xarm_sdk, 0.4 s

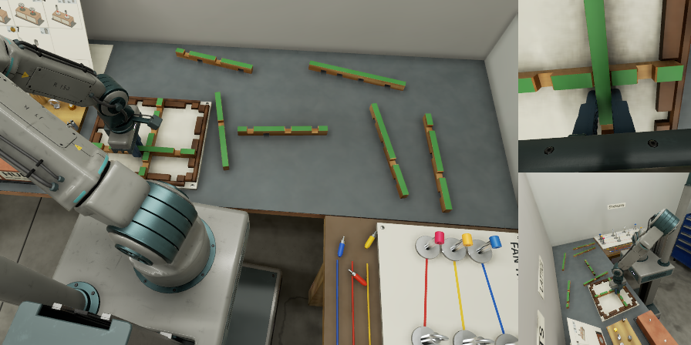R 331 206 879, 0 0 -100, -99 -10 0, 14. Base. Camera -123 -218 1762, 45 10 -89, 19 -98 -2
arm.set_servo_cartesian([330.8, 205.5, 878.5, 179.9, -0.2, -84.0])
arm.set_gripper_position(108)
base.move(0.0, 0.0, 0.0)

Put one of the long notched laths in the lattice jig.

arm.set_servo_cartesian([330.9, 205.9, 877.6, 179.7, -0.1, -83.9])
arm.set_gripper_position(0)
